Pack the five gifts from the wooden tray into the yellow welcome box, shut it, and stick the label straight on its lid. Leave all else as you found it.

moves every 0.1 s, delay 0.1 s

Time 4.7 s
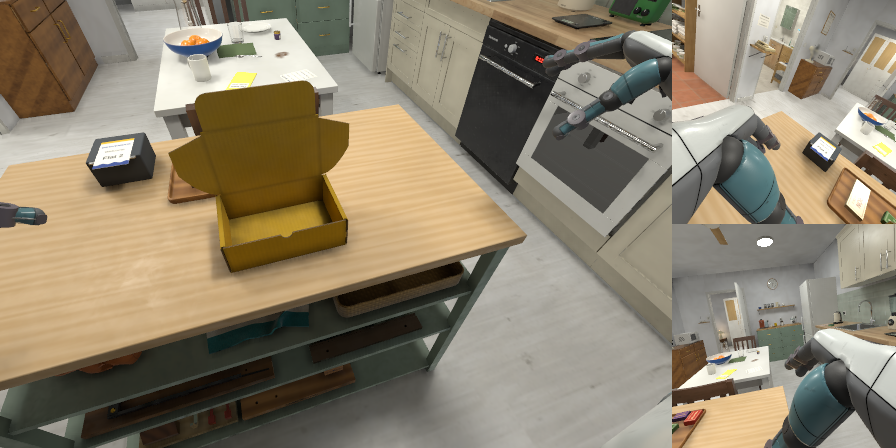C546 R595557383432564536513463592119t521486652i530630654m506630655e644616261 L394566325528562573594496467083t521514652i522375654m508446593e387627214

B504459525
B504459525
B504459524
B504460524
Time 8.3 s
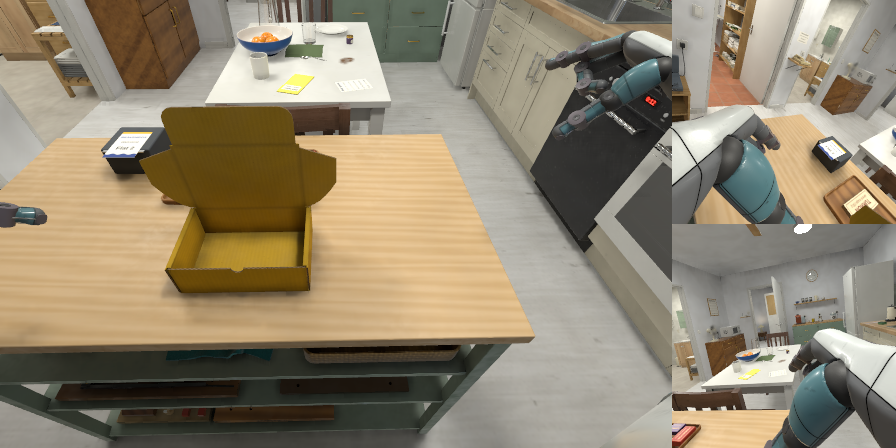C546 R595557383432564536513463592086t521486652i522629653m508556597e645616263 L394566325528562573594496467083t521514652i522375654m508446593e388627214

hold
hold
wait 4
R491502505501498498500
R480505511501495495500
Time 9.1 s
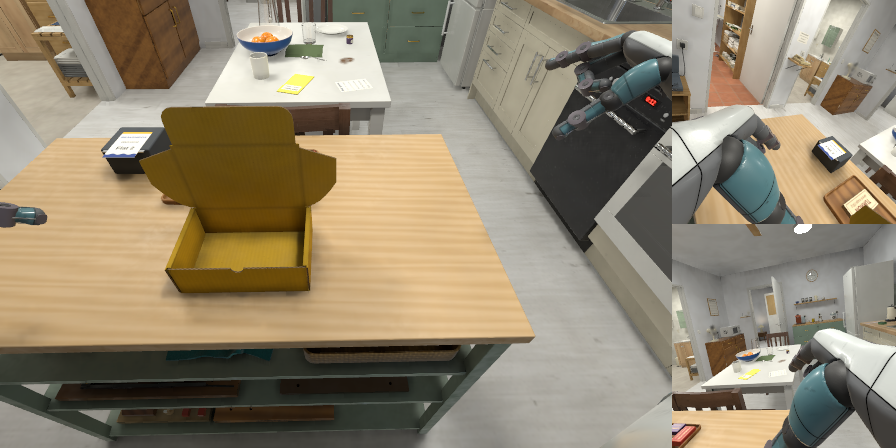C546 R595557383432564536513463592086t521486652i522629653m509555593e645616263 L394566325528562573594496467083t521514652i522375654m508446593e388627214

R467508519502492492500
R457510525503490490500
R452511527503489489500
R452511527503489489500
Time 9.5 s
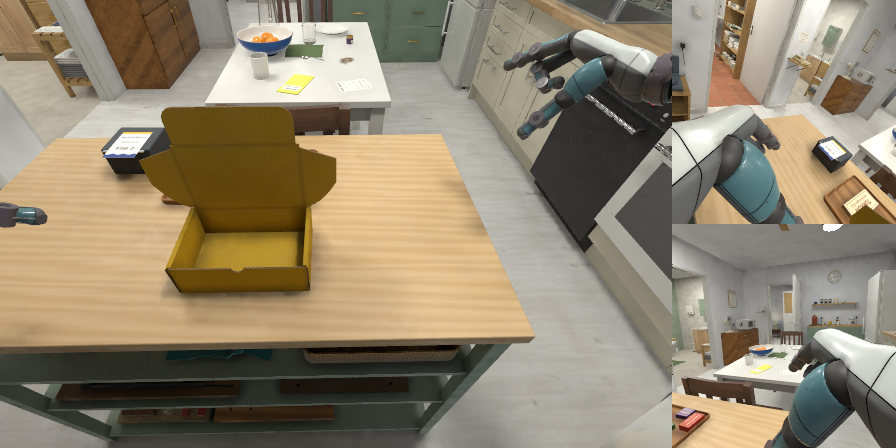C546 R580561391437571530497459591086t521486652i522629653m509555593e648611270 L394566325528563573594496467083t521514652i522375654m508446593e388627214

R452511526503489489500
R452511526504489489500
R451511527504489489500e503467539
R452511526504489489500e499467541
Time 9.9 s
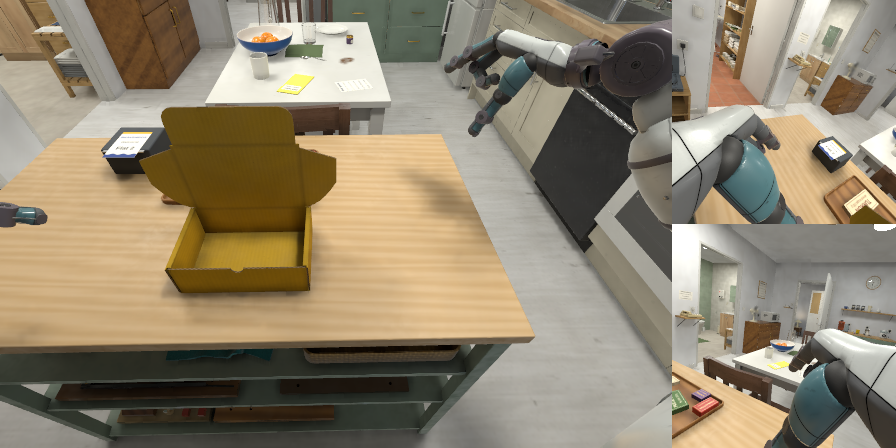C546 R560566402445580524475457587086t521486652i522629653m509555593e651598285 L394566325528563573594496467083t521514652i522375654m508446593e388627214

R457509522503491490500e499466537
R463508518503492492500e498468531
R466507516503492492500e491479530
R465508515503492492500e476500533
